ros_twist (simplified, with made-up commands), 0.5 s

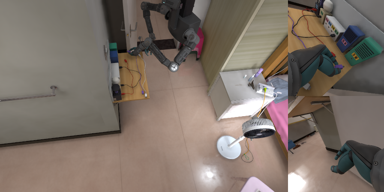R 300 -121 546, 6 74 -67, 100 -8 0, 14, tips 15 27 124, 15 68 126, 6 43 74, -10 40 66. L 610 -6 866, 39 -73 -56, -71 -63 33, 4, tips 16 -32 124, 16 -58 125, 7 -44 67, -10 -42 60. Base. Camera 1180 1245 2357, -26 -43 -87, -87 49 1

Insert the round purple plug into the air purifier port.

right_twist: {linear: {x: 0.000, y: 0.000, z: 0.000}, angular: {x: 0.00, y: 0.00, z: 0.00}}
right_gripper: {position: 0.014}
right_thumb: {thumb_x: 0.000, thumb_y: 0.000, thumb_z: 0.000}
right_index: {index_x: 0.000, index_y: 0.000, index_z: 0.000}
right_middle: {middle_x: 0.000, middle_y: 0.000, middle_z: 0.000}
right_ring: {ring_x: 0.000, ring_y: 0.000, ring_z: 0.000}
left_twist: {linear: {x: 0.086, y: -0.048, z: -0.027}, angular: {x: -0.09, y: 0.17, z: 0.59}}
left_gripper: {position: 0.000}
left_thumb: {thumb_x: 0.000, thumb_y: 0.000, thumb_z: 0.000}
left_index: {index_x: 0.000, index_y: 0.000, index_z: 0.000}
left_middle: {middle_x: 0.000, middle_y: 0.000, middle_z: 0.000}
left_ring: {ring_x: 0.000, ring_y: 0.000, ring_z: 0.000}
cmd_vel: {linear: {x: 0.000, y: 0.000}, angular: {z: 0.000}}
